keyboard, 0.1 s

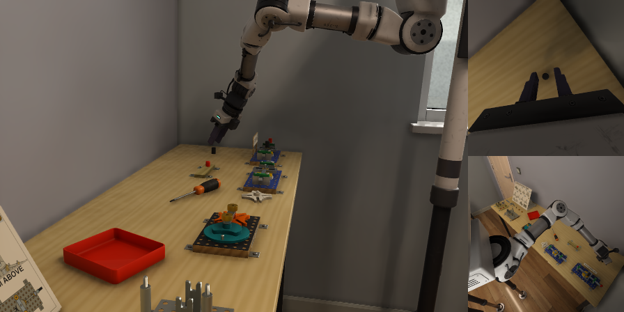R -58 300 1523, -42 87 27, 56 1 83, 32. Base. Camera 350, 1 23 97, 100 -3 0

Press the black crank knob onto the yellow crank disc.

-
